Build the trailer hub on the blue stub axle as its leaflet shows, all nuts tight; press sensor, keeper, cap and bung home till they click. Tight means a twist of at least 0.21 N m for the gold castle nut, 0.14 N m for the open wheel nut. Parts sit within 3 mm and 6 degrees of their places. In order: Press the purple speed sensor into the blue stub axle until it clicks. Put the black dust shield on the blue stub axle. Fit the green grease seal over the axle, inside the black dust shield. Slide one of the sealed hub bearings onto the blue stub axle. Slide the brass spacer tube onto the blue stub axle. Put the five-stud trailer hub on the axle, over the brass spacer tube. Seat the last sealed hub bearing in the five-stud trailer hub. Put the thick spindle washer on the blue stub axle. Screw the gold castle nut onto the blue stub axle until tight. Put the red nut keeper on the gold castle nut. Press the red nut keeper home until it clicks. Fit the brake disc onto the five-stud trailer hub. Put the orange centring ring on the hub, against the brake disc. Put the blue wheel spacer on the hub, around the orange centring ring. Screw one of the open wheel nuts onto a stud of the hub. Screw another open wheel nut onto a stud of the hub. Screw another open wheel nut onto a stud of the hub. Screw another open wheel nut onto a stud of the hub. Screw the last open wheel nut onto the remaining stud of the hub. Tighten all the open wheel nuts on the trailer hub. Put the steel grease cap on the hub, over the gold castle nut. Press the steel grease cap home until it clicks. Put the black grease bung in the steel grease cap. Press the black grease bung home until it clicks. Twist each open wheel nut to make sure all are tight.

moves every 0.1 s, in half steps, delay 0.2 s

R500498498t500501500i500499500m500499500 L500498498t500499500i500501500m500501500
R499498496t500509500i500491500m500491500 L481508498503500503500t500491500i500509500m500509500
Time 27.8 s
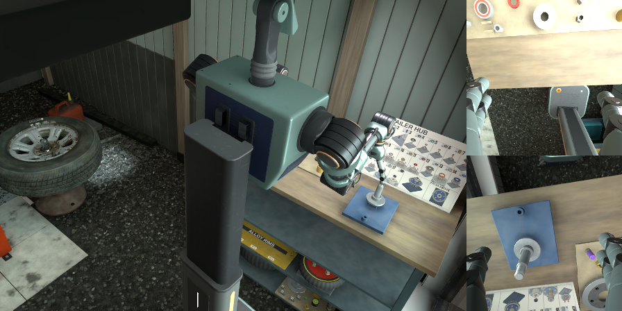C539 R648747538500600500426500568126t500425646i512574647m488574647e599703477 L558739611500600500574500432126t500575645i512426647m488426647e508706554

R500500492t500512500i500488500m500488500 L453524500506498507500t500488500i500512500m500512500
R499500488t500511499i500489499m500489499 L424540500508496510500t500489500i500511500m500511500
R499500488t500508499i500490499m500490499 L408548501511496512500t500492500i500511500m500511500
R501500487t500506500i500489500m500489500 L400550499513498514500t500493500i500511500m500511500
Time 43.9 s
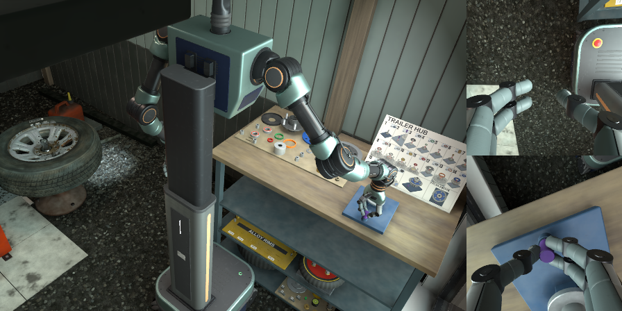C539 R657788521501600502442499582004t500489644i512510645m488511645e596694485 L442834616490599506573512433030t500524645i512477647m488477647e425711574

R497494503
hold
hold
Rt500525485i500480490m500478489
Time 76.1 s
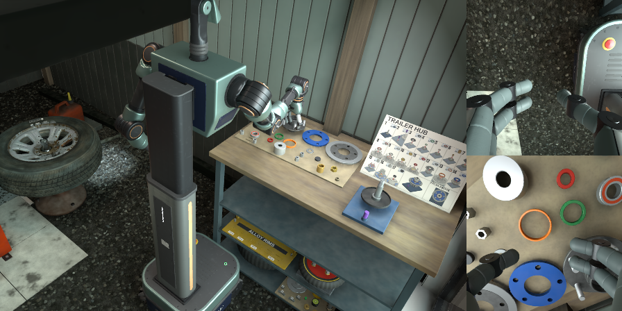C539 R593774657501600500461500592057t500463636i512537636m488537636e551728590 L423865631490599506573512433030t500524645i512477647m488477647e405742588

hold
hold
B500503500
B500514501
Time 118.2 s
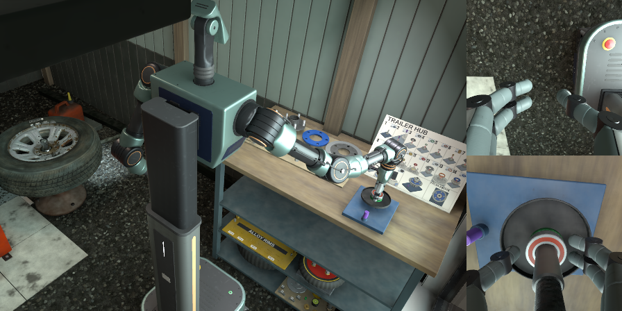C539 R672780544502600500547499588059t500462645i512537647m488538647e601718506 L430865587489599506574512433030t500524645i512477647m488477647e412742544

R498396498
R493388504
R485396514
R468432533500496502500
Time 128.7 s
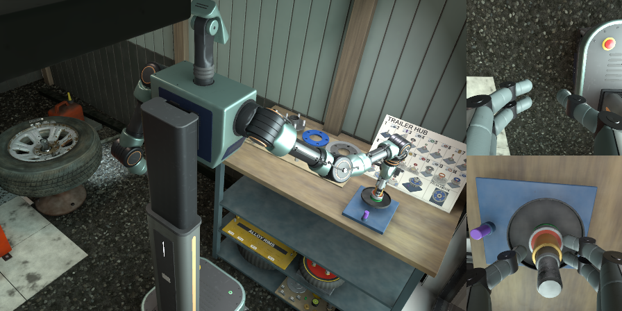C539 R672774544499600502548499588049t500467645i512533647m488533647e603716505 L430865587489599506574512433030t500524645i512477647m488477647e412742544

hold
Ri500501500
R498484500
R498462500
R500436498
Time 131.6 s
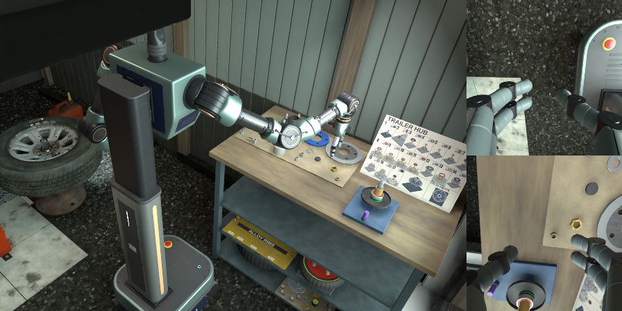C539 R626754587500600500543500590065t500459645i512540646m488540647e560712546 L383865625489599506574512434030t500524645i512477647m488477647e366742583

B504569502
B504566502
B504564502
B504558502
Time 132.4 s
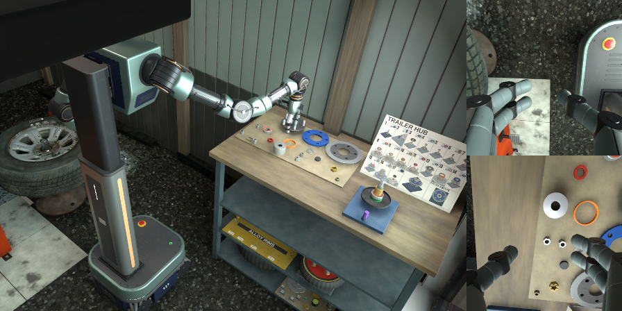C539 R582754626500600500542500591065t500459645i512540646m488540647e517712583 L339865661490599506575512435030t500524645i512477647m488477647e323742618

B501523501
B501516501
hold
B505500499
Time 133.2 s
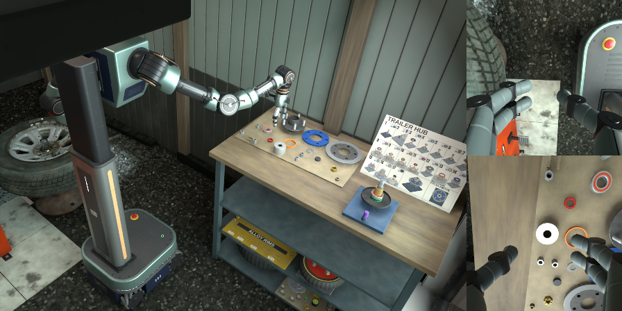C539 R571754637500600500542500591065t500459645i512540646m488540647e506712596 L328865672490599506575512436030t500524645i512477647m488477647e312742629

B559491497
B563489496
B563489496
B561489496
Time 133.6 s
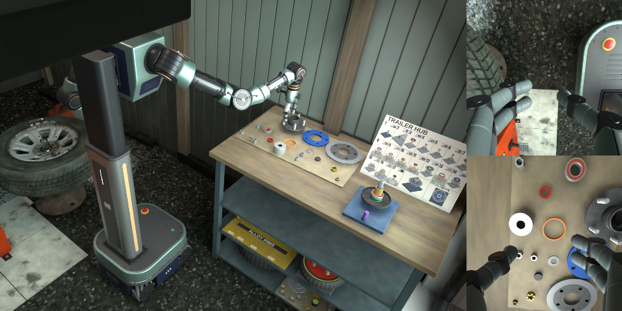C539 R587754651500600500542500591065t500459645i512540646m488540647e521712609 L344865687489599506575512435030t500524645i512477647m488477647e327742645

B554491496
B547492497
B536494498
B524496499
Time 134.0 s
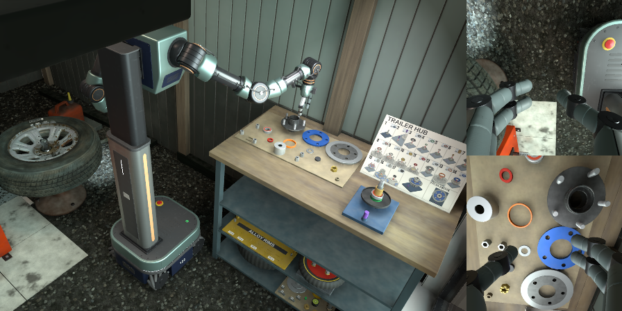C539 R607755667500600500544500590065t500459645i512540646m488540647e540712625 L364865706489599506574512434030t500524645i512477647m488477647e346742663

B510498499
hold
hold
hold
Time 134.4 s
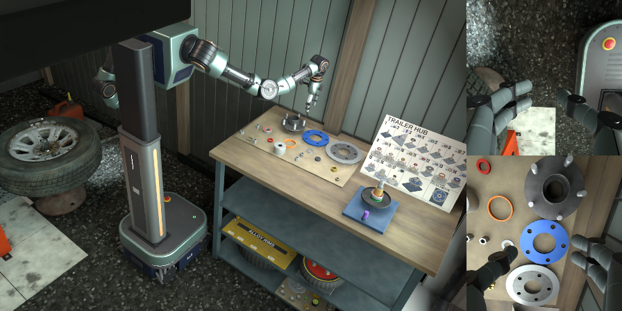C539 R615755674499600500544500590065t500459645i512540646m488540647e548712632 L372865714489599506574512434030t500524645i512477647m488477647e354742671

hold
hold
hold
hold
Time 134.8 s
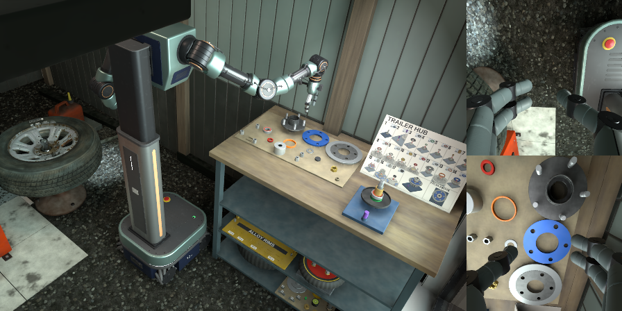C539 R614754672500600500544500590065t500459645i512540646m488540647e548712632 L371865713490599506574512434030t500524645i512477647m488477647e354742671

hold
hold
hold
R481524518500506500500
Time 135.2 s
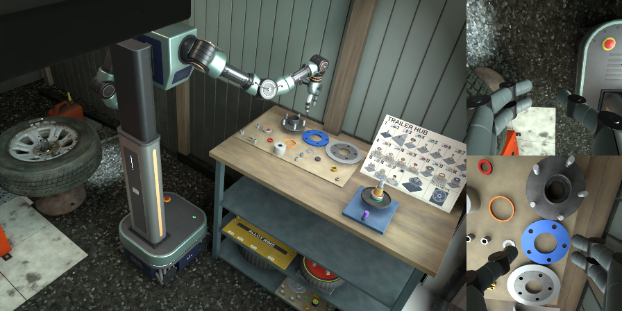C539 R614754673500600500544500590065t500459645i512540646m488540647e548712632 L372865714489599506574512434030t500524645i512477647m488477647e354742671

R465550536500512500500
R449568550500516500500
R446572553500518498500
R449568548500518498500
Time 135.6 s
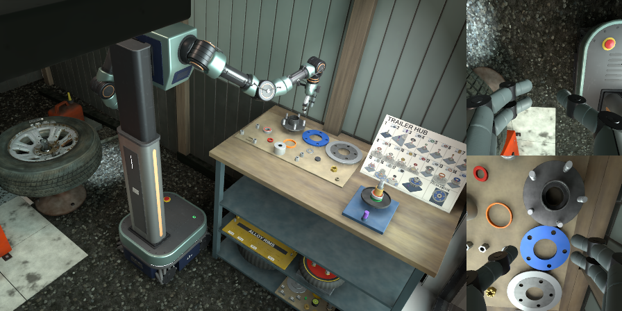C539 R611759677500600500548500588065t500459645i512540646m488540647e546715634 L372865714489599506574512434030t500524645i512477647m488477647e354742671

R459554538500514500500
R476530522500508500500
hold
hold
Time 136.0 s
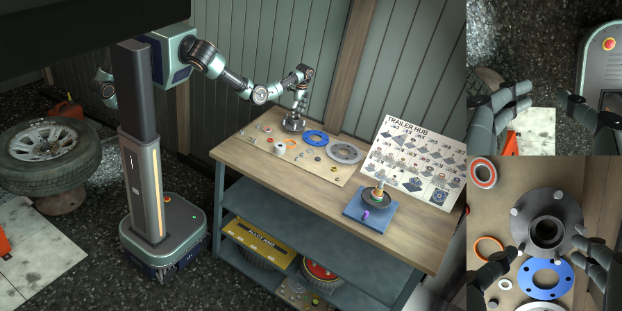C539 R601773687500600500558500582065t500459645i512540646m488540647e539722638 L372865714489599506574512434030t500524645i512477647m488477647e354742671

hold
hold
hold
hold
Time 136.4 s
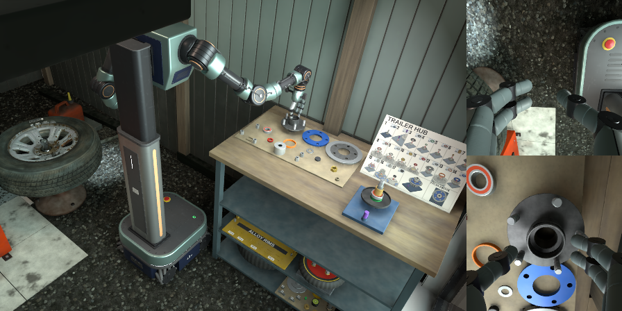C539 R600775687500600500559500581065t500459645i512540646m488540647e538723639 L372865714489599506574512434030t500524645i512477647m488477647e354742671

R500498498
hold
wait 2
R498518498502500500500
R498540500
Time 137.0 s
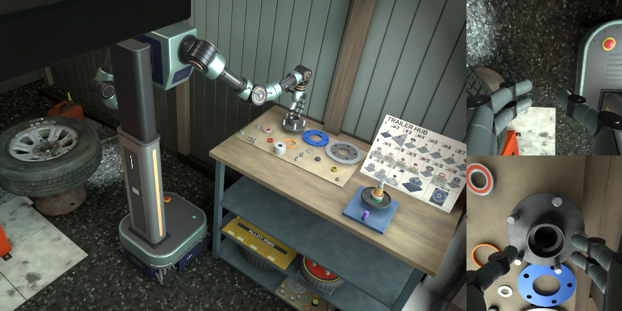C539 R601775687500600500559500581065t500459645i512540646m488540647e538723639 L372865714489599506574512434030t500524645i512477647m488477647e354742671

R498548500
R498542500
R498522500
R498508498
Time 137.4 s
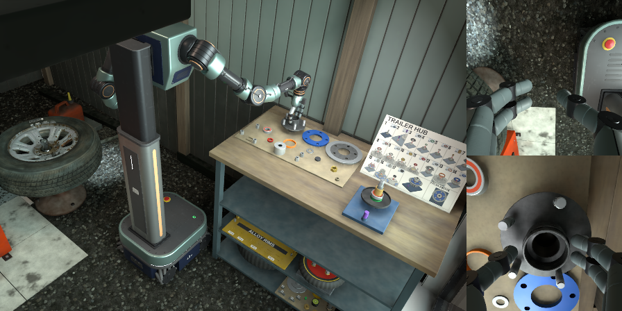C539 R601783687500600500559500581065t500459645i512540646m488540647e537724639 L372865714489599506574512434030t500524645i512477647m488477647e354742671

hold
hold
hold
hold
R498498500t500509500i500492500m500492500
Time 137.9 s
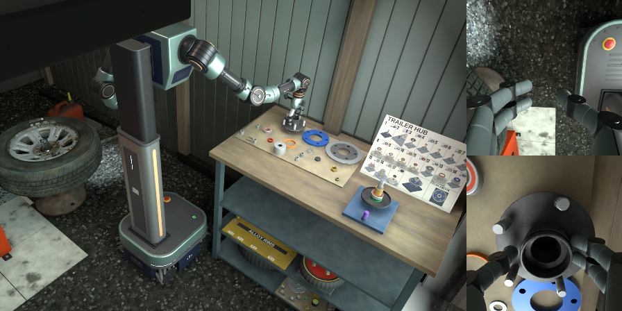C539 R601785687500600501559499581064t500459645i512540646m488540647e536724640 L372865714489599506574512434030t500524645i512477647m488477647e354742671

Rt500512500i500488500m500488500
Rt500512500i500488500m500488500
Rt500506499i500496499m500496499
Rt500522494i500485497m500485497
Rt500536486i500473492m500474492
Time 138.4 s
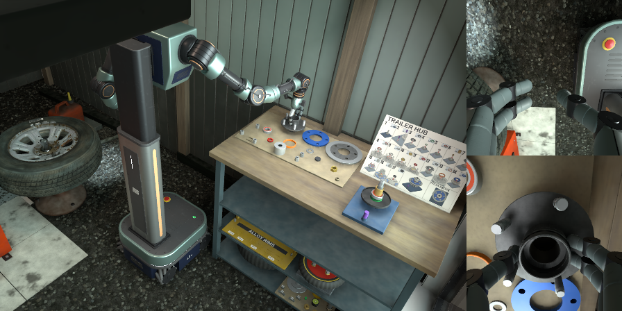C539 R601785688500600500559499581054t500464646i512535647m488535647e537724640 L372865714489599506574512434030t500524645i512477647m488477647e354742671

Rt500539483i500469490m500469490
Rt500540483i500467490m500468490
Rt500539483
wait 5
R496494501
hold
hold
R498486500
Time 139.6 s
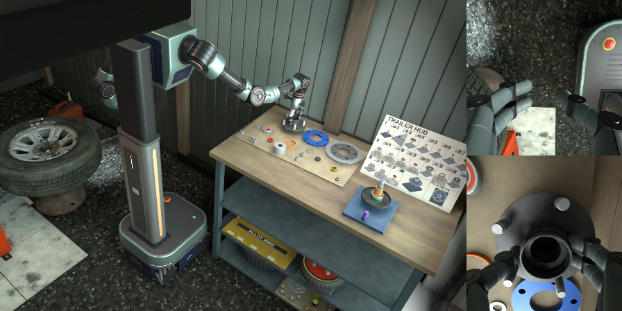C539 R601785687500600500559499581051t500467645i512535646m488534646e536724640 L372865714489599506574512434030t500524645i512477647m488477647e354742671

R498478500
R498470500
R500460498
R501448487
R505430474502502498500
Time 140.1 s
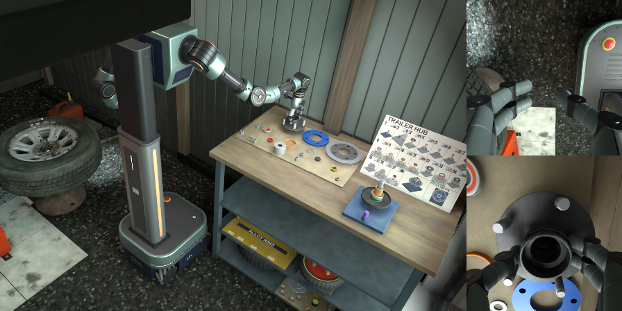C539 R601784688500600500559500581051t500467645i512535647m488534647e536724639 L372865714489599506574512434030t500524645i512477647m488477647e354742671

R515426448502504500500
R523430427500506500500
R530432412500508500500
R530432412500508500500
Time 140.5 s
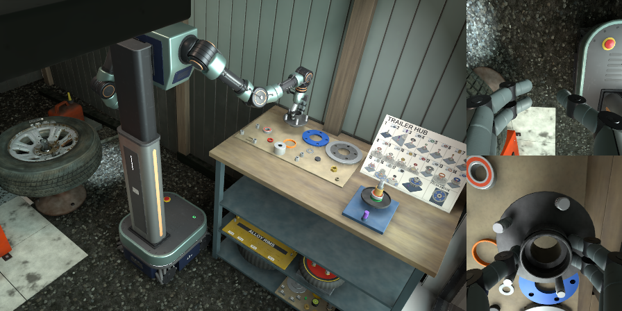C539 R602774683500600501560499580051t500467645i512535647m488534647e539723634 L372865714489599506574512434030t500524645i512477647m488477647e354742671

R529430408500508500500
R526430411500508500500
R526430412500508500500
R530430410498508500500
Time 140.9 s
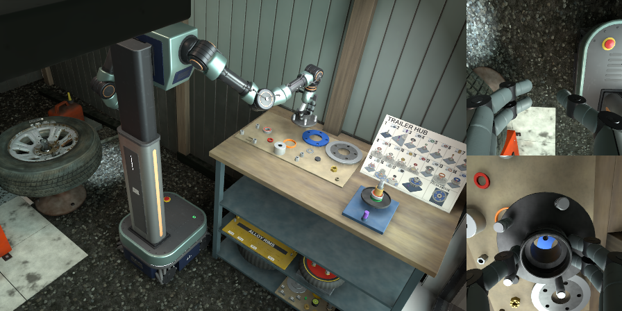C539 R610762664500600501564499577051t500467645i512535647m488534647e545718618 L372865713489599506574512434030t500524645i512477647m488477647e354742671

R528432410500508500500
R526432412500510500500
R525436419500508498500
R521442428500506498500
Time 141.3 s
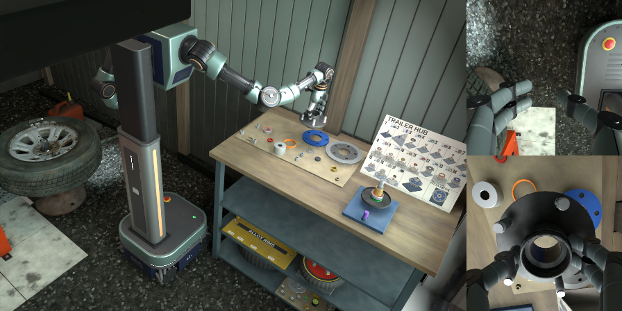C539 R616750645500600501569500573051t500467645i512535647m488534647e549708605 L372865714489599506574512434030t500524645i512477647m488477647e354742671

R514452444500504500500
R508462461500504500500
R500474482
hold
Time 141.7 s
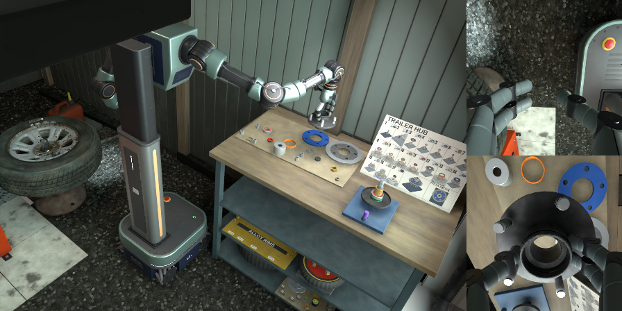C539 R622741630500600501572500569051t500467645i512535647m488534647e551699597 L372865713489599506574512434030t500524645i512477647m488477647e354742671

hold
R494488499
B499500500
B493500502
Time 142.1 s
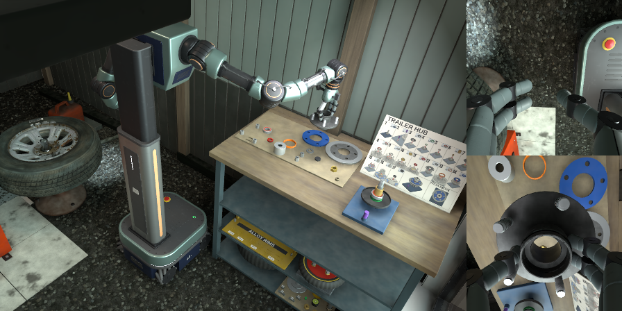C539 R623739628500600501573500569051t500467645i512535647m488534647e551697596 L372865714489599506574512434030t500524645i512477647m488477647e354742671

B480499506
B466499511
B453498515
B443498517
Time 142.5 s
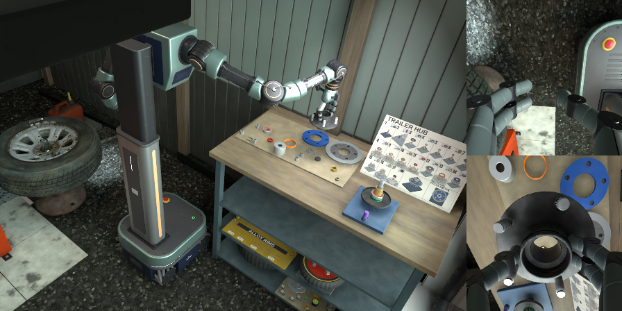C539 R622740628499600500572500569051t500467645i512535647m488534647e550697594 L370865711489599506574512434030t500524645i512477647m488477647e352742668

B438498519
B437498520
B439497519
B445498517
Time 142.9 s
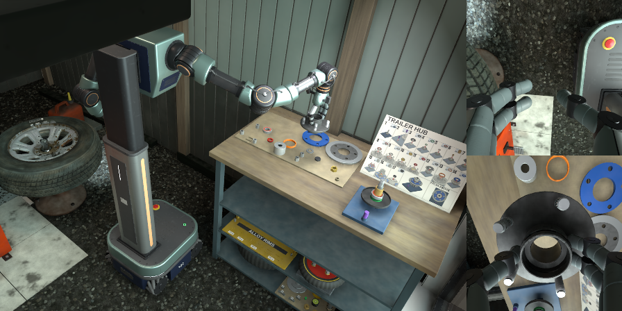C539 R608739617500600501569500572051t500467645i512535647m488534647e539697581 L353865689489599506577512438030t500524645i512477647m488477647e338742646

B456498514
B466499511
B480499507
B494499502
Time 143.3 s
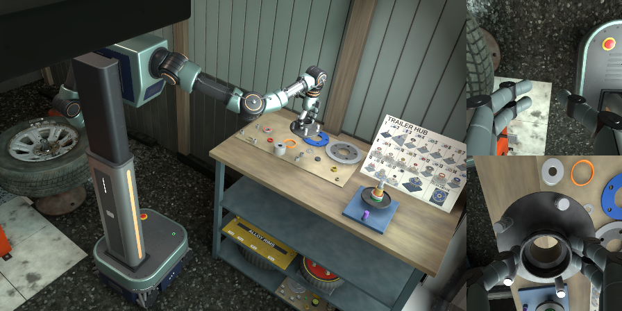C539 R596739607500600501565499576051t500467645i512535647m488534647e529697569 L338865667489599505580512442030t500524645i512477647m488477647e325742623

B501492499
B504482496
B505470494
B506461492
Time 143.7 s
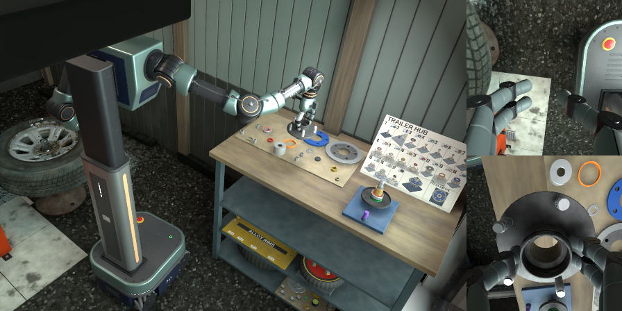C539 R594739605500600501564499577051t500467645i512535647m488534647e528697565 L336865661489599505581512443030t500524645i512477647m488477647e323742617

B506451491
B507443489
B508438488
B509434487
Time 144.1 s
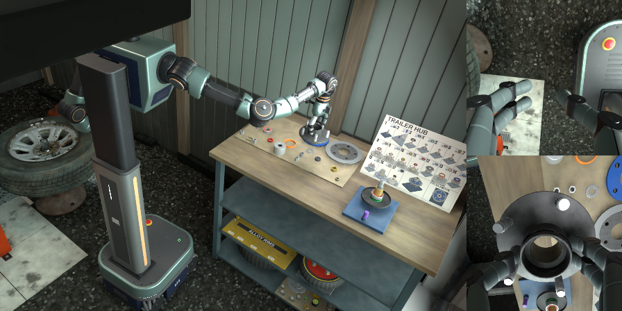C539 R609739595500600501566500575051t500467645i512535647m488534647e542697557 L352865657489599505580512441030t500524645i512477647m488477647e338742613

B510433487
B510432487
B510432487
B509435488
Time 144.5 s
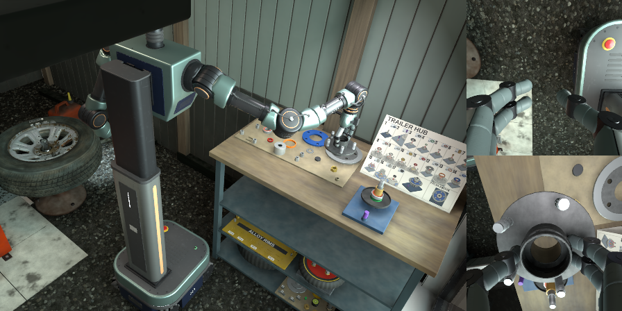C539 R635740577499600501569500573051t500467645i512535647m488534647e565697541 L379865648489599506578512438030t500524645i512477647m488477647e364742604

B508442489
B507449490
B507457491
B506466493
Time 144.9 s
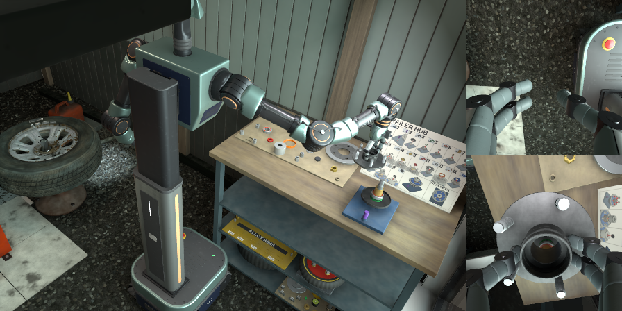C539 R660740557499600501571500570051t500467645i512535647m488534647e588697523 L407864637489599506575512435030t500524645i512477647m488477647e389742594

B504475495
B502487498
hold
hold
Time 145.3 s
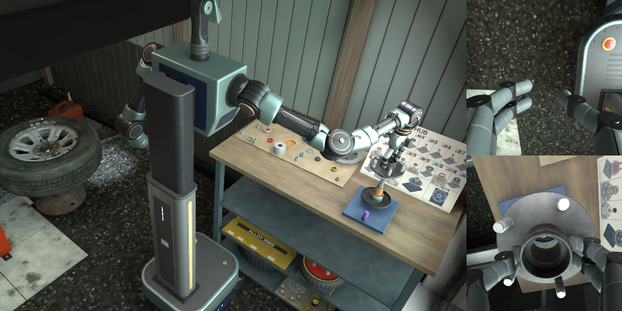C539 R673740546500600501573500569051t500467645i512535647m488534647e601697513 L422865631489599506574512434030t500524645i512477647m488477647e404742589

hold
Rt500538484i500466489m500468490
hold
hold
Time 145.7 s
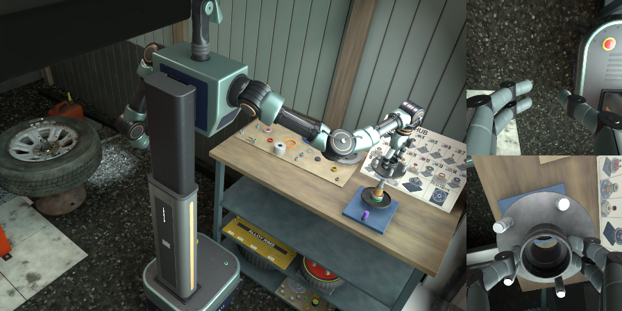C539 R673739546500600501573500569051t500467645i512535647m488534647e602697513 L423865631489599506574512434030t500524645i512477647m488477647e405742589

hold
hold
hold
hold
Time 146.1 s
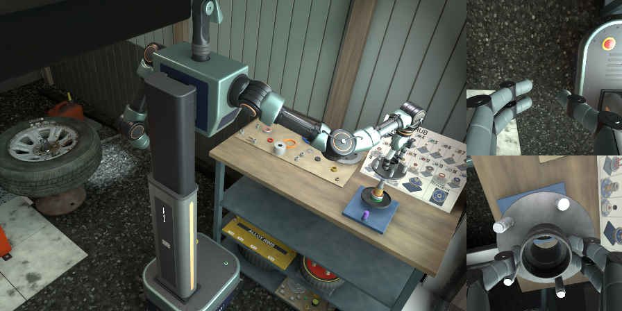C539 R674740545499600501573500569051t500467645i512535647m488534647e602697513 L423865631489599506574512434030t500524645i512477647m488477647e405742588

R506494509500494500500
R520502518500486498500
R529508531500480498500
R530508534500478498500
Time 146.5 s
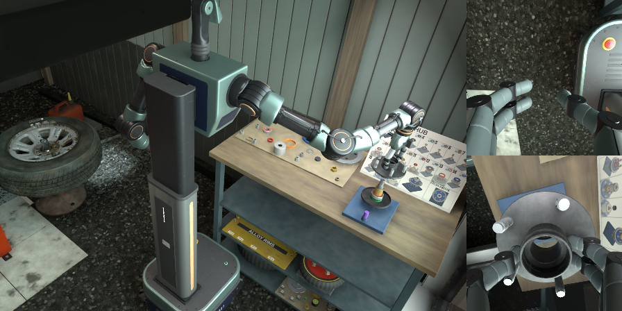C539 R674740545500600500572500570051t500467645i512535647m488534647e603698515 L423865631489599506574512434030t500524645i512477647m488477647e405742588

R523504532500480498500
R515500521500484498500
R506492509
hold
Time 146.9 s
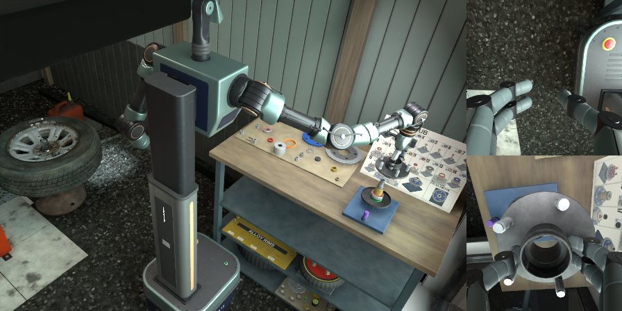C539 R681744552499600500561500579051t500467645i512535647m488534647e605699530 L423865631489599506574512434030t500524645i512477647m488477647e405742588

hold
hold
hold
hold
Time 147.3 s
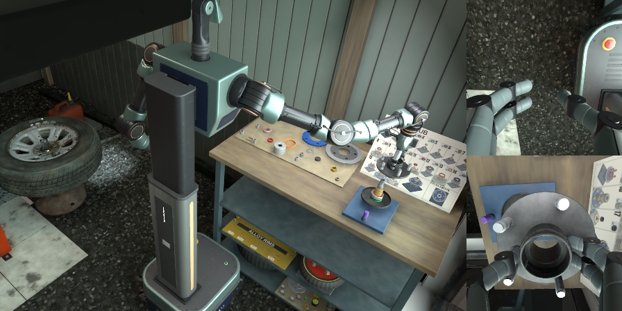C539 R683745553500600500558500581051t500467645i512535647m488534647e606698533 L423865631489599506574512434030t500524645i512477647m488477647e405742588

R492486502
R490484500
hold
hold
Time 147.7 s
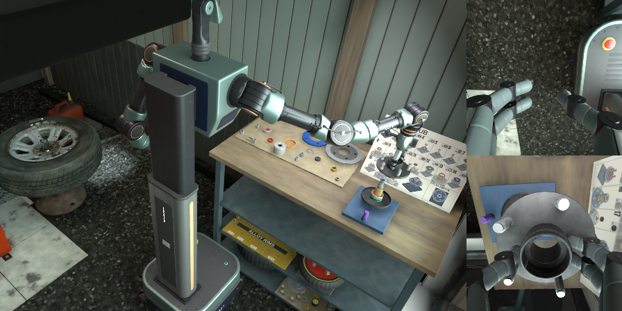C539 R683745553500600500558500581051t500467645i512535647m488534647e606698533 L423865631489599506574512434030t500524645i512477647m488477647e405742588

R492486500
hold
R489486494
R478486484
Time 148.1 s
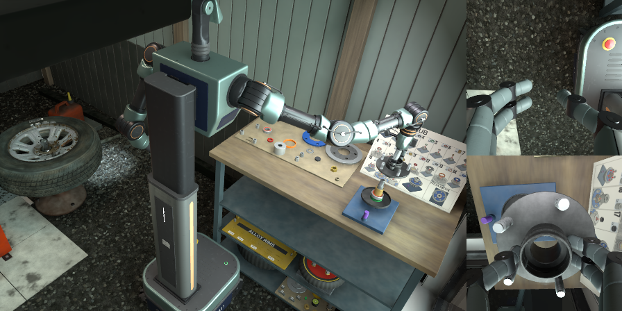C539 R683745553500600500558500581051t500467645i512535647m488534647e606698532 L423865631489599506574512434030t500524645i512477647m488477647e405742588

R465486471
R453486461
R450484460
R458484468
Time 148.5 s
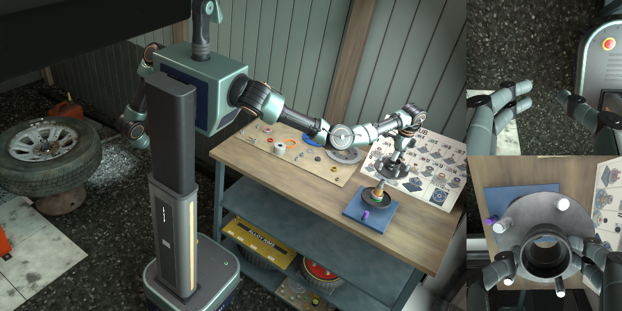C539 R680745551500600500558500581051t500467645i512535647m488534647e604700526 L423865631489599506574512434030t500524645i512477647m488477647e405742588

R471484480
R484486493
R492488500
hold
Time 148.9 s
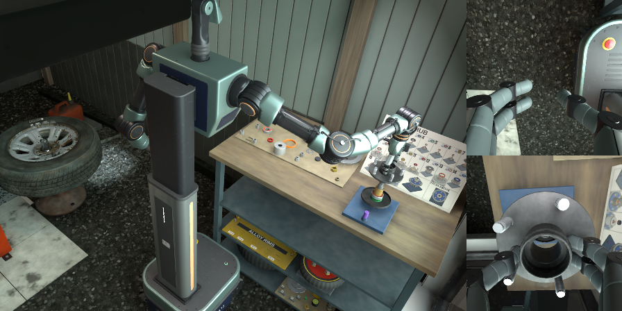C539 R672745544500600500558500581051t500467645i512535647m488534647e601698510 L423865631489599506574512434030t500524645i512477647m488477647e405742588

hold
hold
hold
R493486495
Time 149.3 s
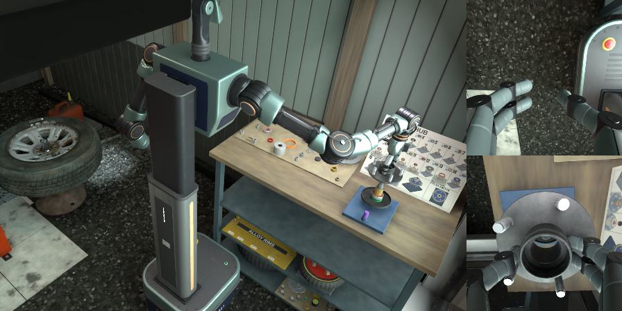C539 R672745544500600500558500581051t500467645i512535647m488534647e600698509 L423865631489599506574512434030t500524645i512477647m488477647e405742588

R493486495
hold
hold
R498494500500496500500
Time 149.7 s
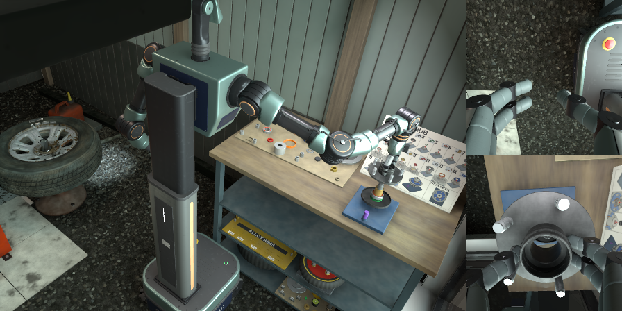C539 R672745543500600500558500581051t500467645i512535647m488534647e600697508 L423865631489599506574512434030t500524645i512477647m488477647e405742588

R500504502498492500500
R498510502
R496508501500498500500
R494506499
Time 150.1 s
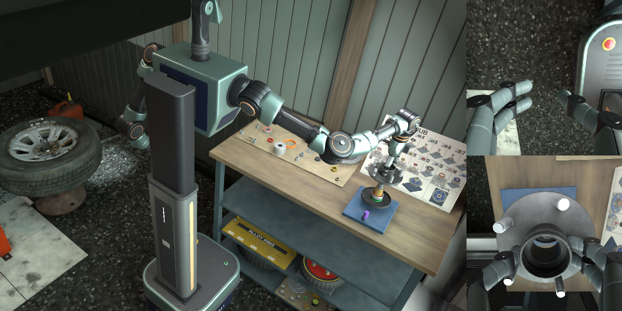C539 R672746544500600500556501583051t500467645i512535647m488534647e601699510 L423865631489599506574512434030t500524645i512477647m488477647e405742588

R494506499
R494506499
R494506499
R494508501
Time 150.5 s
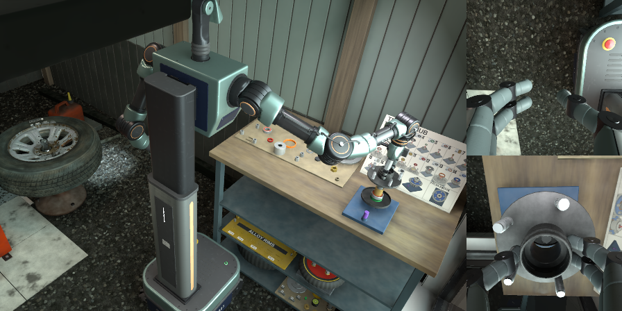C539 R672751544499600500555501583051t500467645i512535647m488534647e600701511 L423865631489599506574512434030t500524645i512477647m488477647e405742588

R496508501
R494508499
R494506499
R494506499
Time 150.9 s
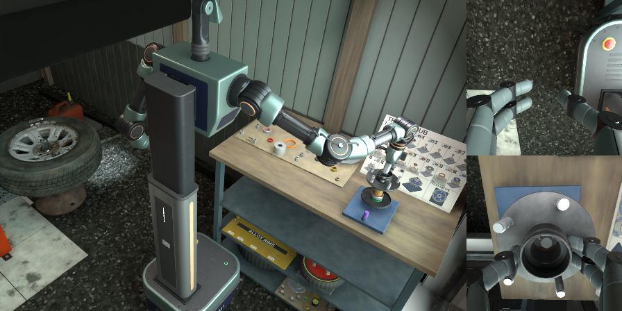C539 R672756544499600500555501583051t500467645i512535647m488534647e600702512 L423865631489599506574512434030t500524645i512477647m488477647e405742588

R494504499
R494498499
hold
hold
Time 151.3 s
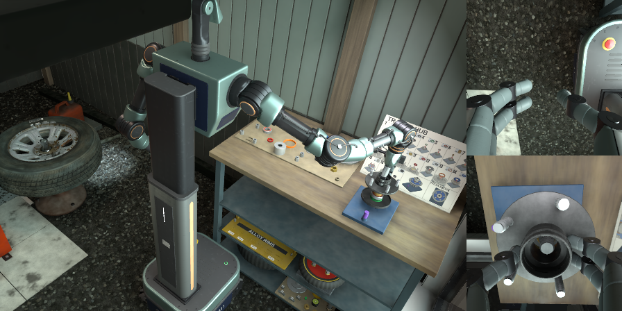C539 R672760544499600500555501583051t500467645i512535647m488534647e599704513 L423865631489599506574512434030t500524645i512477647m488477647e405742588

hold
hold
hold
R497486503
hold
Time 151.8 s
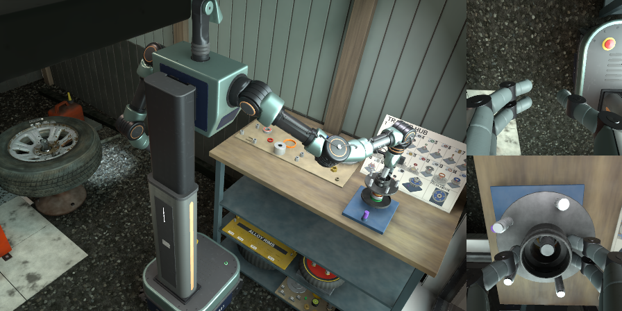C539 R672760544499600500555501583051t500467645i512535647m488534647e599704513 L423865631489599506574512434030t500524645i512477647m488477647e405742588

hold
hold
R496496499
R495506497
